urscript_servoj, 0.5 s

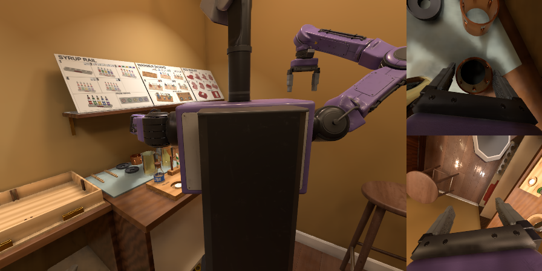R joints 163 60 56 101 13 -153 103, 379 -313 424, 0 0 -100, 0 100 0, 94. L joints 86 40 81 51 -71 -111 -25, 613 460 47, -12 39 -91, 96 29 0, 84. Torso joints 755. Base. Camera -479 62 428, 97 8 -23, 7 -100 -4
servoj([2.8479, 1.0385, 0.9727, 1.7631, 0.2322, -2.6622, 1.8019]) # right
rq_move(0) # right
servoj([1.4968, 0.7034, 1.4192, 0.8939, -1.2332, -1.9291, -0.4346]) # left
rq_move(28) # left
set_torso([0.755])
set_base([0.000, 0.000, 0.0000])

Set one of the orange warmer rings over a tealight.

servoj([1.5019, 0.7049, 1.4179, 0.9004, -1.2305, -1.9335, -0.4331]) # left
rq_move(96) # left
